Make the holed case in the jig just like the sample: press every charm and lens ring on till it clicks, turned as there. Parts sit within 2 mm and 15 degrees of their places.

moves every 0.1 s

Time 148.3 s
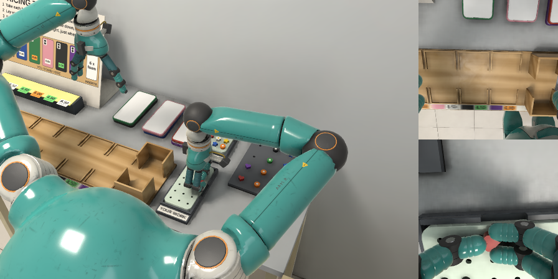C544 R493728446500600500458500409002t500490629i512509630m488508630e559665413 L426671485501600501590500457126t500575645i512426647m488426647e361649472

Rt500502499i500498499
Rt500501500i500499500m500499500
Rt500499500i500501500m500501500
Rt500498500i500502500m500502500
Rt500497500i500503500m500503500
Rt500498500
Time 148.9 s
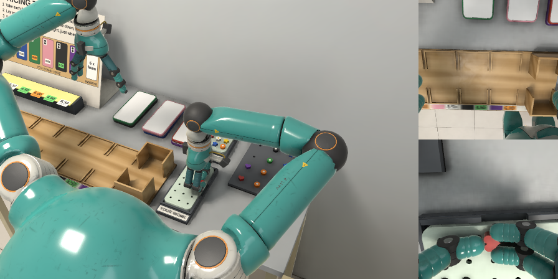C544 R493728446500600500458500409006t500487628i512510630m488510629e559665413 L426671485501600501590500457126t500575645i512426647m488426647e361649472

R500501500
R500493500i500502501m500502501
R499486499t500499501m500502501
R497489494496500502500
R495496488492500504500
R497502491494500503500
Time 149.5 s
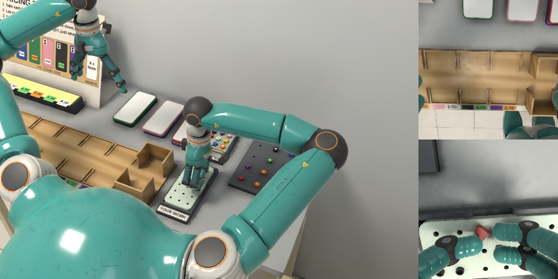C544 R491724443497600494458493409009t500486629i512512630m488512630e559664412 L426671485501600501590500457126t500575645i512426647m488426647e361649472

R499505497
R500506500
R500505500
hold
hold
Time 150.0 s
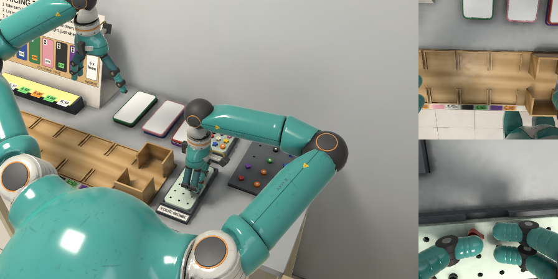C544 R491726442496600493458492409008t500487628i512512630m488512630e560666413 L426671485501600501590500457126t500575645i512426647m488426647e361649472

R500495500
R502488501t500497501i500502500m500502500
R513485508501501499500
R526486515i500502500m500502500e510493486
R539491522502500499500e513497483
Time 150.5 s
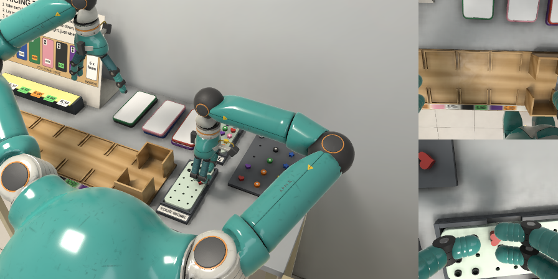C544 R499719447497600494458493410013t500484629i512514631m488514630e562663409 L426671485501600501590500457126t500575645i512426647m488426647e361649472

R547497527503500499500
R550500529503501499500
R548501528504501498500
R540507523
R528512516502501498500
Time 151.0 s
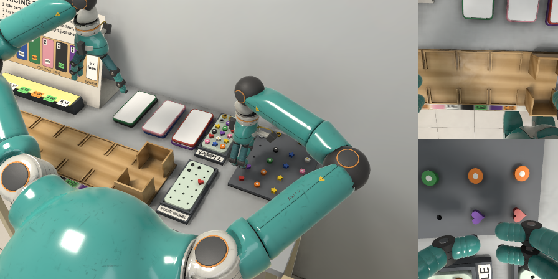C544 R524721461499600499456498410013t500484629i512514631m488514630e568667402 L426671485501600501590500457126t500575645i512426647m488426647e361649472

R514509508
R504503502
R500500500
hold
R499502500
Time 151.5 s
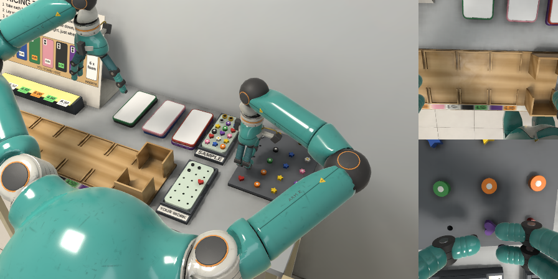C544 R527723462500600500456500410013t500484629i512514631m488514630e569668402 L426671485501600501590500457126t500575645i512426647m488426647e361649472

R499512501
R499522501
R500520500
R500511500
Re500498499
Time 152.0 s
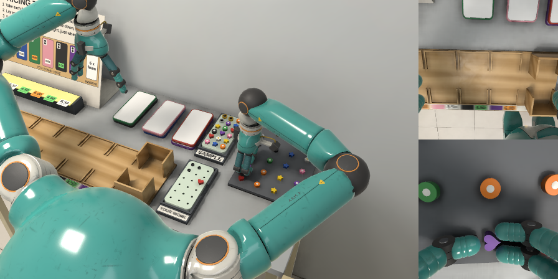C544 R526731463501600500456500410013t500484629i512514630m488514630e569671402 L426671485501600501590500457126t500575645i512426647m488426647e361649472

Le499498498
hold
Rt500505500i500496500m500496500
Rt500506500i500495500
Rm500495500
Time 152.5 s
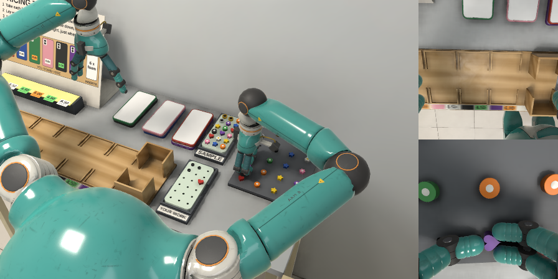C544 R526731462500600500456500410006t500488629i512511630m488511630e569670402 L426671485501600501590500457126t500575645i512426647m488426647e361648471

Rt500504500i500495500m500496500
Rt500498500i500500501m500496500
Rm500495500
Rt500501499i500499499m500500499
R500497500t500504498i500497498m500500499
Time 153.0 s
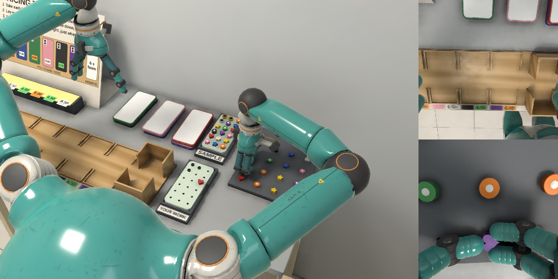C544 R526731462500600500456500410004t500488629i512510631m488508630e569670402 L426671485501600501590500457126t500575645i512426647m488426647e361648471

R500491500
R499484500t500503499i500498499
R495479498
R486477493t500501500
R476479489500499500500
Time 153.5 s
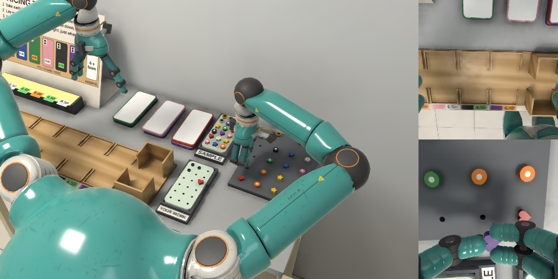C544 R522720460500600500456500410003t500489629i512509630m488509630e568666402 L426671485501600501590500457126t500575645i512426647m488426647e361648471

R466488483
R459496480
R456500479
R455501479500499500500
R455502479e482492518
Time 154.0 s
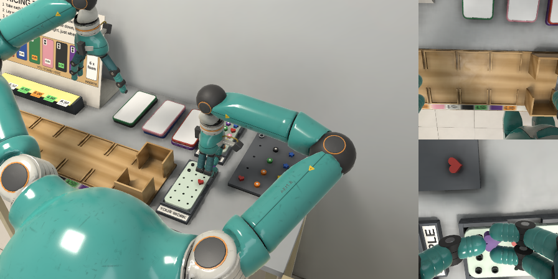C544 R498719449501600500457501410003t500489629i512509630m488509630e562663409 L426671485501600501590500457126t500575645i512426647m488426647e361648471

R457503479e481490517
R466505483e483494515
R476506488e488500512
R488504494t500502499m500498499
R496502498
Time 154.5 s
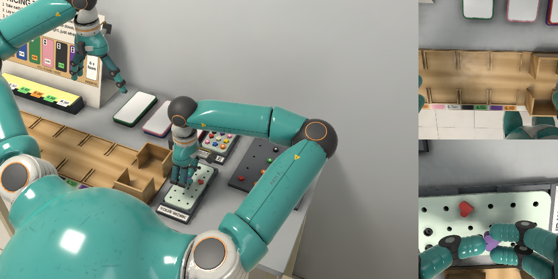C544 R484721442500600500457500410003t500489629i512509630m488509630e554660416 L426671485501600501590500457126t500575645i512426647m488426647e361648471

R500500500500499501500
hold
hold
R500508501
R500515501
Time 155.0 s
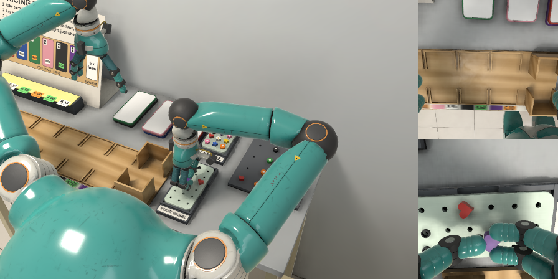C544 R484723443500600500458500409003t500489629i512509630m488508630e554661416 L426671485501600501590500457126t500575645i512426647m488426647e361648471

R500513500
R500508500
R499506500
R499505499
R500503500
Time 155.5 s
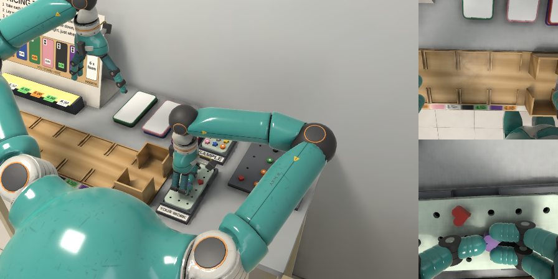C544 R484727442500600500458500409003t500489629i512509630m488508630e554664417 L426671485501600501590500457126t500575645i512426647m488426647e361648471

hold
hold
hold
R500502500
R500504500
hold
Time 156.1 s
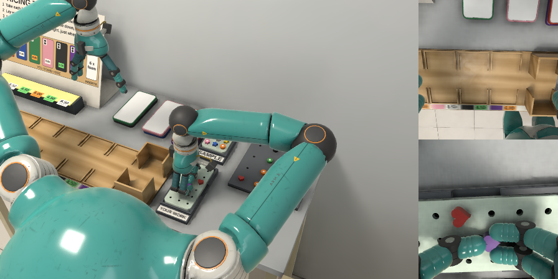C544 R484728443500600500458500409003t500489629i512509630m488508630e554664417 L426671485501600501590500457126t500575645i512426647m488426647e361648471

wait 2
Rt500501500i500499500m500499500
Rt500499500i500501500m500501500
Rt500498500i500502500m500502500
Rt500497500i500503500m500503500
hold
R500501499
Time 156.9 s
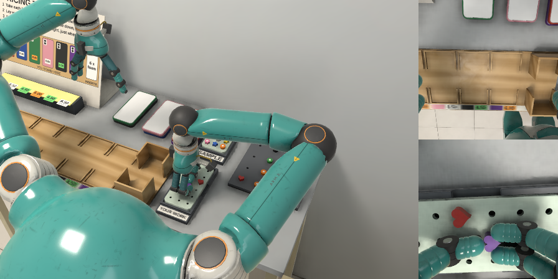C544 R484728443500600500458500409006t500487628i512511629m488510629e554664417 L426671485501600501590500457126t500575645i512426647m488426647e361648471

R500493500i500502501m500502501
R499486499i500502501m500502501
R497488494496500502500m500502501
R495496489492500503500t500500501
R497503492494500502500
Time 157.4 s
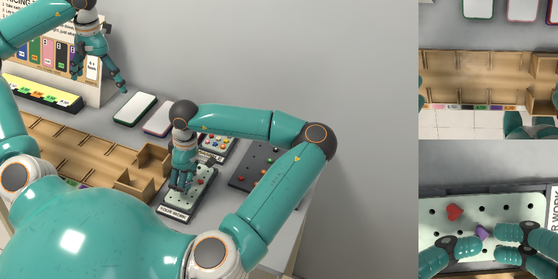C544 R483724440497600494458494409010t500486629i512513630m488512630e554663417 L426671485501600501590500457126t500575645i512426647m488426647e361648471

R499505497498500501500
R500505499
R500505500
hold
Rt500499501
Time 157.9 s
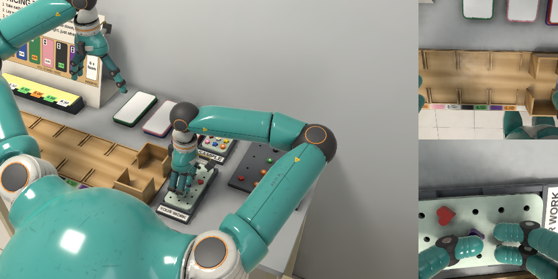C544 R483726439496600493458492410009t500487628i512513630m488513630e554665417 L426671485501600501590500457126t500575645i512426647m488426647e361648471

hold
Rt500498502
R500501499
R500495500
R503489501t500495502i500503500m500503500
R515486504t500497500
R530487507502501499500e518492479
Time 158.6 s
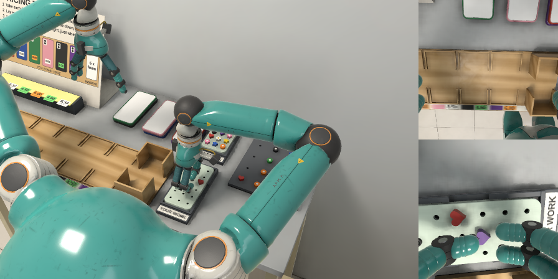C544 R487721441496600493458492410015t500483630i512515630m488515630e556663415 L426671485501600501590500457126t500575645i512426647m488426647e361648471

R546492510503501498500t500500499
R555496512503500498500
R559498513503500499500i500500501
R559499513504500498500
R558500513504500498500
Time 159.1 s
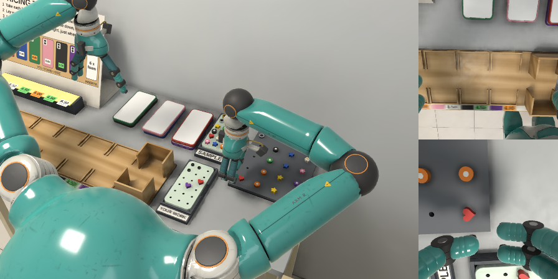C544 R519719447499600500457500409016t500483629i512516631m488515630e571665397 L426671485501600501590500457126t500575645i512426647m488426647e361648471

R559500513504501498500
R559500513504501498500e512502473
R558500513504500498500
R559503514504500497500
R557507513504501497500
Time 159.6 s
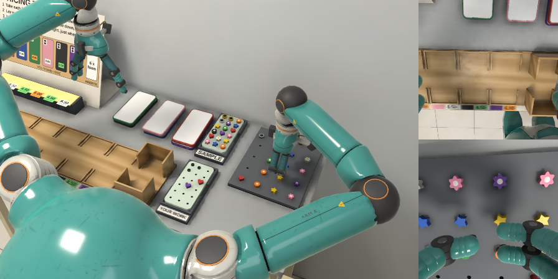C544 R552720455503600507457507410016t500483629i512516631m488515630e578667383 L426671485501600501590500457126t500575645i512426647m488426647e361648471

R546508510
R532507508502500499500
R516504505
R505501501501500499500
hold
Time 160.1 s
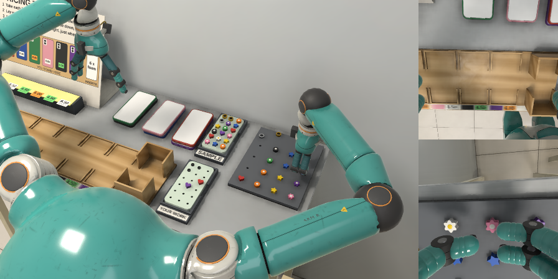C544 R564723458504599509457510411016t500483629i512516631m488515630e579670380 L426671485501600501590500457126t500575645i512426647m488426647e361648471

hold
R500511500
R501521500
R501517499
R500508500
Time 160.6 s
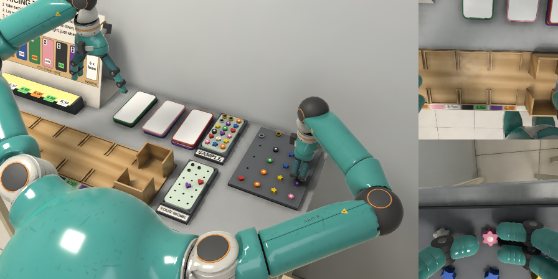C544 R564729457505599509457511411016t500483629i512516631m488515630e580672380 L426671485501600501590500457126t500575645i512426647m488426647e361648471

R500503500
hold
hold
Rt500504500i500495499m500496500
Rt500505500m500495500
R500500500i500495500
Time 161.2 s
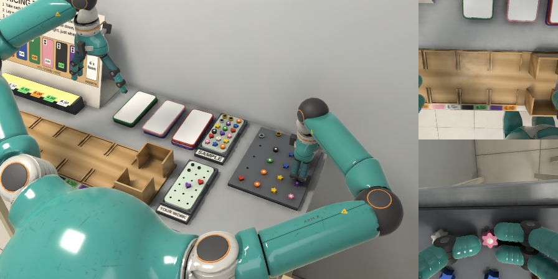C544 R564730457505599509457511411010t500486629i512512630m488513630e580672380 L426671485501600501590500457126t500575645i512426647m488426647e361648471

Rt500504500i500495500m500495500
Rt500503500i500495500m500495500
Rt500498500i500500499m500495500
Rm500494500
Rt500502499i500498499m500499499
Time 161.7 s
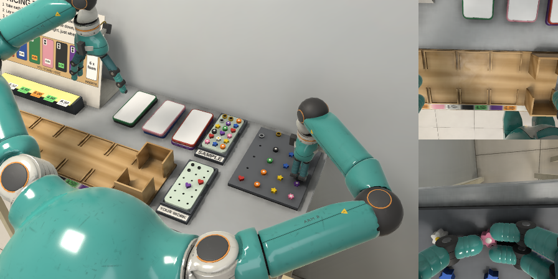C544 R564729457505599509457511411005t500486629i512510630m488507632e580672380 L426671485501600501590500457126t500575645i512426647m488426647e361648471

Rm500499498
Rt500504498i500497499
R500500500t500503499
R500497500i500496498
R500492500
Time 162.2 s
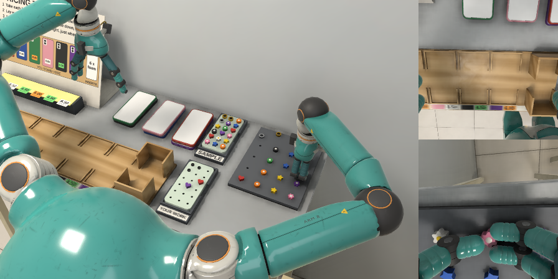C544 R564729457505599509457511411004t500488630i512510631m488508630e580672380 L426671485501600501590500457126t500575645i512426647m488426647e361648471

R497486499e498492501
R493483498
R482482496
R471482493
R459488490
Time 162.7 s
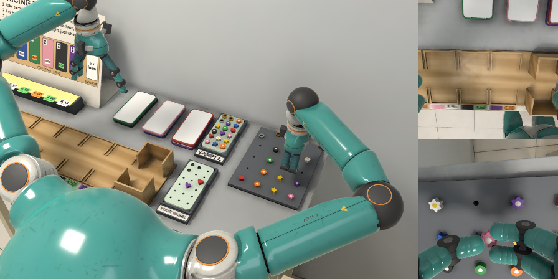C544 R554719455505599510456511411004t500488630i512510631m488508630e579668380 L426671485501600501590500457126t500575645i512426647m488426647e361648471

R451494488
R447498487500499500500t500503498i500496498m500499500
R446500487e492492517
R446501487
R447500487m500498499
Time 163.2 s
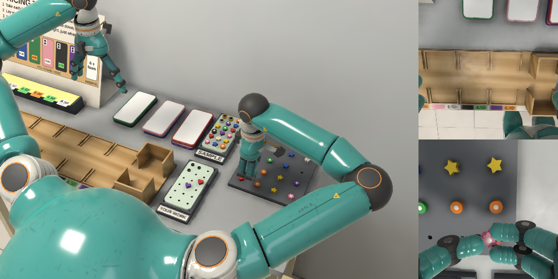C544 R525719448505599510457511410004t500488630i512510631m488508631e575664388 L426671485501600501590500457126t500575645i512426647m488426647e361648471

R447500487
R447501488
R447502488500499500500
R449502488e473490534
R458503490e475491528
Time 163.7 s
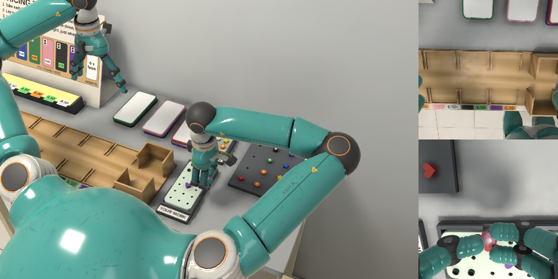C544 R495719441505599510458511410004t500488630i512509631m488508631e563660406 L426671485501600501590500457126t500575645i512426647m488426647e361648471

R471503493
R485502496
hold
hold
hold
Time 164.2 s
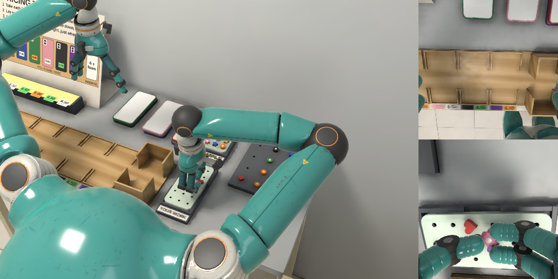C544 R490720440505599510458511410004t500488630i512509631m488508631e558659412 L426671485501600501590500457126t500575645i512426647m488426647e361648471

R500507500
R499514499500499500500
R499512499
R500508500
R500506500
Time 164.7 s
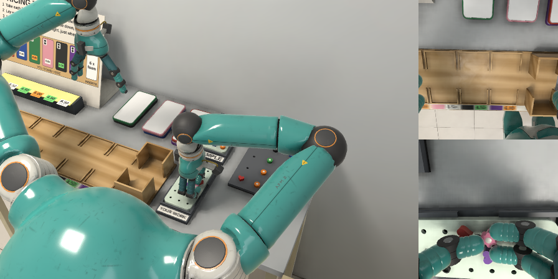C544 R490725439505599510459511410004t500488630i512509631m488508631e558662413 L426671485501600501590500457126t500575645i512426647m488426647e361648471

R500505500
hold
R500501500
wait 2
R500502500
R500504500
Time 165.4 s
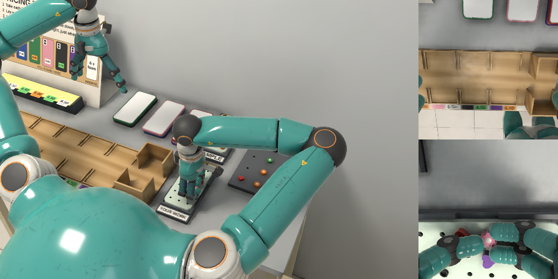C544 R490726439505599510459511410004t500488629i512509631m488508631e558663413 L426671485501600501590500457126t500575645i512426647m488426647e361648471

hold
hold
Ri500497499
Rt500502499i500498499m500500499
Rt500500499i500501500m500503500
Rt500498500i500503500m500505500
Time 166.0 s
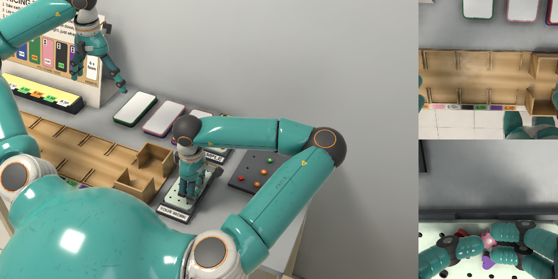C544 R490727439505599510459511410005t500487628i512510630m488509630e558663413 L426671485501600501590500457126t500575645i512426647m488426647e361648471

Rt500498501i500504501
hold
R500500501t500498502i500502500
R500494501
R502487501t500496502i500501500m500502500
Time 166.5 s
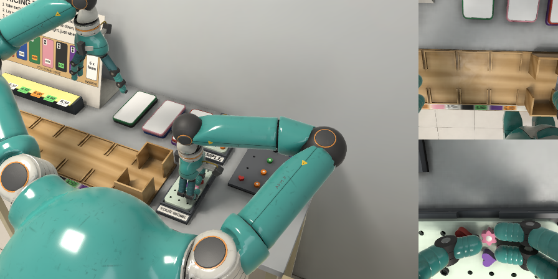C544 R490725440505599510459511409011t500486630i512513631m488513630e558663413 L426671485501600501590500457126t500575645i512426647m488426647e361648471

R512483504499500501500t500498501i500501500
R524483509497501501500t500499500m500501500
R535490513496501501500
R542496516496501502500
R545500517496501502500e519507476
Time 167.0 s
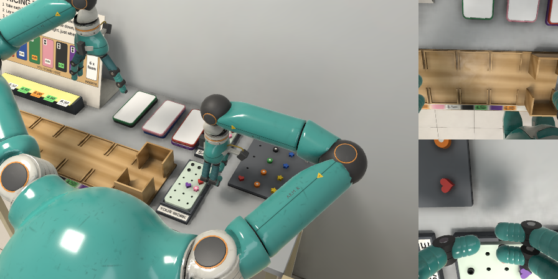C544 R507719446502600504457504410014t500484630i512514631m488514630e566663403 L426671485501600501590500457126t500575645i512426647m488426647e361648471

R544502516496501502500e515505479
R536507513497501501500
R525511510
R513508505499500500500
R504503502
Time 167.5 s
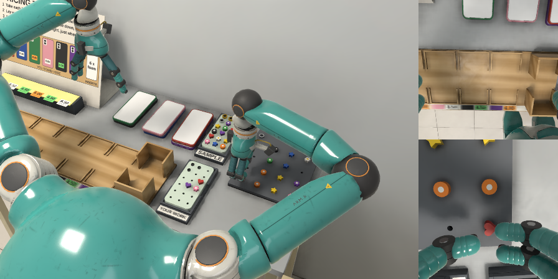C544 R521723451500600499456499410014t500484630i512514631m488514630e572667396 L426671485501600501590500457126t500575645i512426647m488426647e361648471

hold
hold
R499513500
R498524500
R498520500
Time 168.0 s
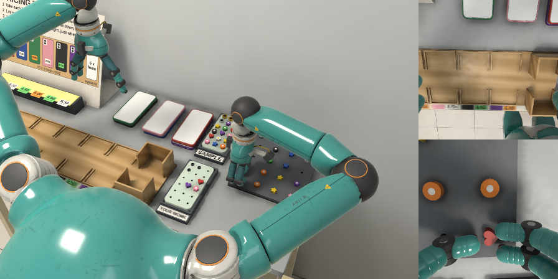C544 R521729451500600500456500410014t500484630i512514631m488514630e572669397 L426671485501600501590500457126t500575645i512426647m488426647e361648471

R499510500
R499504500
hold
Rt500505500i500496500m500496500
Ri500495500m500495500
Rt500505500
